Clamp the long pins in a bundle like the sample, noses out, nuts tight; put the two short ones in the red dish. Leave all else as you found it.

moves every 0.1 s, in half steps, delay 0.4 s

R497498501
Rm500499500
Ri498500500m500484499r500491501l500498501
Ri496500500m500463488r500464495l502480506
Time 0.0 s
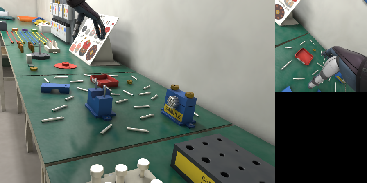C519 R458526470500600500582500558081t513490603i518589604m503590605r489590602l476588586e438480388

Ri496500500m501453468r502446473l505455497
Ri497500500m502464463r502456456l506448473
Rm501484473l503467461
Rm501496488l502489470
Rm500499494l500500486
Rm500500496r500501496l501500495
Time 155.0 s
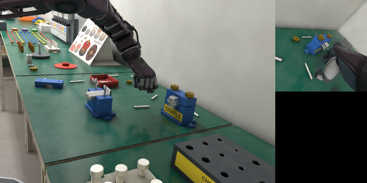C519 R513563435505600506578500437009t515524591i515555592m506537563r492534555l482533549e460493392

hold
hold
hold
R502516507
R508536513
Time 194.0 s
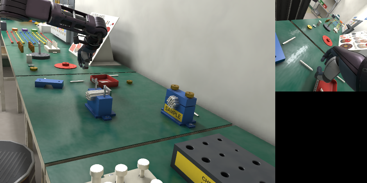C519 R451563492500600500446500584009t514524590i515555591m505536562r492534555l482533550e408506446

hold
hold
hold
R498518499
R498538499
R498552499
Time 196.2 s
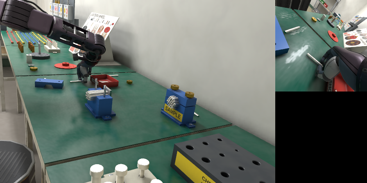C519 R451578492500600500446500584004t514528590i515552592m505536562r492534555l482533550e409514448

Ri500495500
Rt500501500i500499500
Rt501509497i501493496m500500499r499500499l500500499
Rt502517492i503487491m500500498r500500498l501500498
Rt503520489i504483487m500500497r500500497
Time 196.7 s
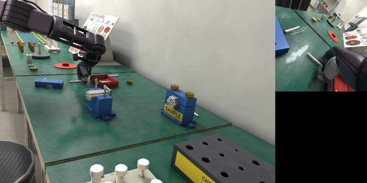C519 R451578492500600500446500584004t514525590i516546591m505536562r492534555l482533550e409514448

Rm500500497l501500498
R500492500t502519489i504482487r500500498l500500498
R499476497m500500497r500500498l500500498
R501462485500510500500i504482486r500500498l500500498
R505452466499528502500i504482485m500500497r500500498
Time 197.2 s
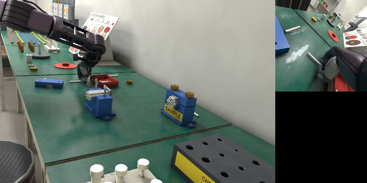C519 R451578492500600500446500584000t515529589i516544591m505536560r492534553l482533548e409514448

R508454446499550502500r500500498l500501498
R512460434499568502500e453470427
R511470430499580504500m500501498r500501498l500501498e448468428
R510476434501584504500
R510478438501584504500
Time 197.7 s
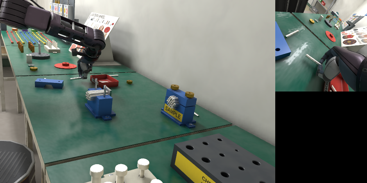C519 R451572488500600500453500588000t514530590i516543592m505536556r492533550l482533546e407511444

R509480442501584504500
R508480444501584503500i505482484r499501499l500501499
R508482446501586503500
R508482446501586503500e449490462
R509482448503584503500e454498468
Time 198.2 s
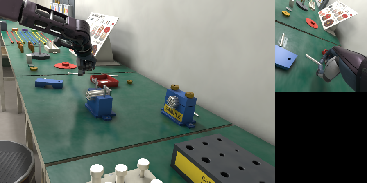C519 R455565472497600501518500598000t514530590i516544592m505537553r492534548l482534543e395505426

R509482448503584503500e459508471
R507482448504586501500e465502478
R507482448502588501500e472506482
R507480448502586501500
R510480446502586501500
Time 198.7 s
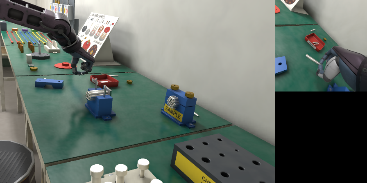C519 R457561457496600505579500561000t514530590i516544592m505537553r491535547l482535543e382502416

R510480444504586499500
R509482442503586499500
R510480438503586499500
R512480434501586496500
R512482432501582498500e527484520
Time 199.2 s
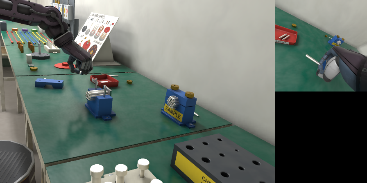C519 R459556444500600509600501492000t514530590i516544592m505537553r491535547l482535543e376502412

R517490436501572498500t504517490m500501500r500501500
R525504445501558498500
R527516465501538498500
R520520486
R511516499
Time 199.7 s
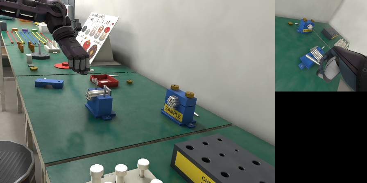C519 R463552428509599509570500428000t514530590i516544592m505537553r491535547l482535543e379500414

R505510504
R503506505
hold
hold
hold
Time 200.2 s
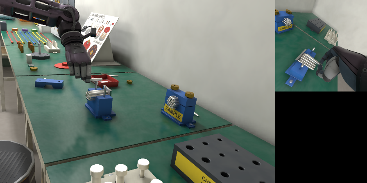C519 R468555420513599507546500411000t515530590i516543592m505538553r491536547l482535542e386500419

R503508505500502500500t503516491i504483485
R506518506t502511495i503487489m500500499
R506522506t502507497i503490492
R504518506t502504499i502492494
R503512503t501503499i501494495
R501506503t500502500i501496497m500500501
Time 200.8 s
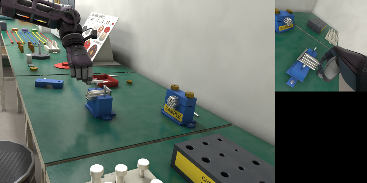C519 R469556420513599506546500411000t515530590i516543592m505538553r491536547l482535542e387501420

Rt500502499i501497497m500500502r500500501l500500501
R499500502t500502499i501498498m500499503r500500502l500499502
Rt500502499m500499503r500499503
Rt500501499i500498499m500499503r500499503l501499503
Ri500499499m500500503
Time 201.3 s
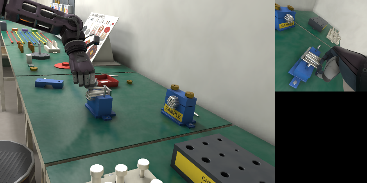C519 R470561421512599506546500411000t515528591i516543591m505538552r491536547l482535542e389503422

Ri500499500m500500503r500500502l501499502
Rr500500502l500499502
Rt500501500i500499500m500500501r500500501l500500501
Rt500500501i500500499m500500498r500500499l500501499
R497500503t500497500i500502499m500500498
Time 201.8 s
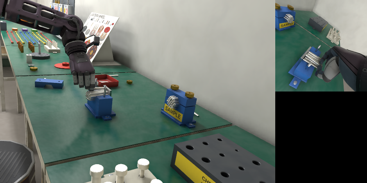C519 R471561421513599506546500411000t515527591i516544591m505537556r492535551l482534546e389503422

Rt500495500i500505500
R496492501i499510501m500500502r500500501l500500501
R491476497t500498500m500500504r500499502l500499502
R488454504i499506500m500500504r500499503e487476494
R485434525t500501500i499503500m500500503l501499502
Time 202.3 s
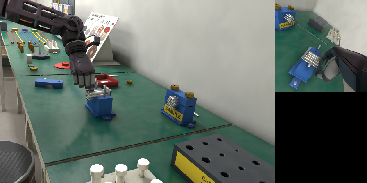C519 R471561421513599506546500411001t515527591i516544591m505537557r492535551l482534546e389503422

R499438561499496502500m500500502r500500502l501499502
R518466603499492502500r500500502l500500501
R538496633499488504500m500500501l500500501e561474569
R546512644499484502500e569476584
R546514646499482502500e567488590
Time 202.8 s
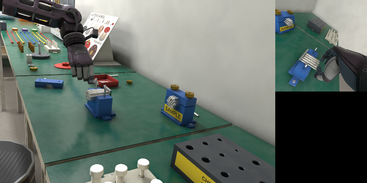C519 R469553422513599507546500411010t515523591i515554591m505537561r492534554l482533548e387499421

R538518646499482502500e561502590
R524518647499480502500e552504589
R510516651497480501500e541492592
R494514650497480501500e533490589
R484516649499482502500e528498587
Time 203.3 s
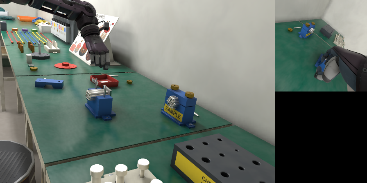C519 R477551453510599507555500417009t515524591i515555592m505537562r492534555l482533550e401494437

R479518645499482502500e520494591
R478516640500484500500e516492598
R479516626500488500500e512502590
R481524606500490500500e510518577
R488526572
